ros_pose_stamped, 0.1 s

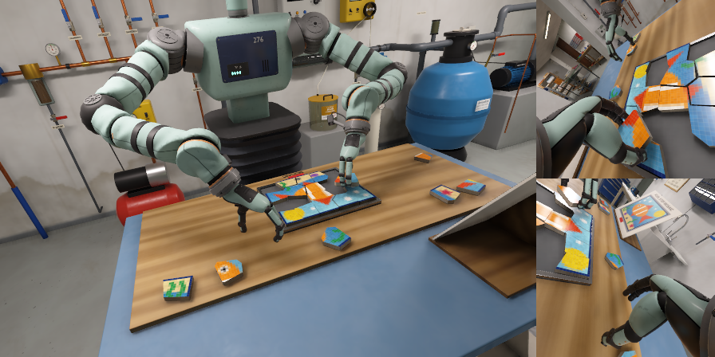R 554 -146 66, 0 0 -100, 66 75 0, 64, tips 12 1 105, 18 78 106, 4 78 105. L 449 130 66, 0 1 -100, -74 67 1, 49, tips 12 -7 104, 18 -69 105, 3 -67 105. Base. Camera 999 -242 434, -85 24 -48, 33 94 -10
right_pose: {position: {x: 0.5543, y: -0.1461, z: 0.0656}, orientation: {x: -0.352, y: -0.936, z: 0.001, w: 0.001}}
right_gripper: {position: 0.0641}
right_thumb: {thumb_x: 0.0125, thumb_y: 0.0009, thumb_z: 0.1046}
right_index: {index_x: 0.0179, index_y: 0.0776, index_z: 0.1058}
right_middle: {middle_x: 0.0036, middle_y: 0.0776, middle_z: 0.1050}
left_pose: {position: {x: 0.4487, y: 0.1296, z: 0.0656}, orientation: {x: -0.405, y: 0.914, z: 0.006, w: 0.002}}
left_gripper: {position: 0.0488}
left_thumb: {thumb_x: 0.0123, thumb_y: -0.0066, thumb_z: 0.1045}
left_index: {index_x: 0.0181, index_y: -0.0691, index_z: 0.1053}
left_middle: {middle_x: 0.0030, middle_y: -0.0671, middle_z: 0.1051}
base: {forward: 0.0000, left: 0.0000, turn_left: 0.000}

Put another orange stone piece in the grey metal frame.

right_pose: {position: {x: 0.5667, y: -0.1716, z: 0.0652}, orientation: {x: -0.273, y: -0.962, z: 0.001, w: 0.002}}
right_thumb: {thumb_x: 0.0129, thumb_y: 0.0006, thumb_z: 0.1046}
right_index: {index_x: 0.0179, index_y: 0.0778, index_z: 0.1057}
right_middle: {middle_x: 0.0036, middle_y: 0.0778, middle_z: 0.1050}
left_pose: {position: {x: 0.4470, y: 0.0836, z: 0.0665}, orientation: {x: -0.231, y: 0.973, z: 0.001, w: -0.001}}
left_gripper: {position: 0.0339}
left_thumb: {thumb_x: 0.0126, thumb_y: -0.0124, thumb_z: 0.1044}
left_index: {index_x: 0.0181, index_y: -0.0669, index_z: 0.1052}
left_middle: {middle_x: 0.0031, middle_y: -0.0649, middle_z: 0.1046}
base: {forward: 0.0000, left: -0.0001, turn_left: 0.000}
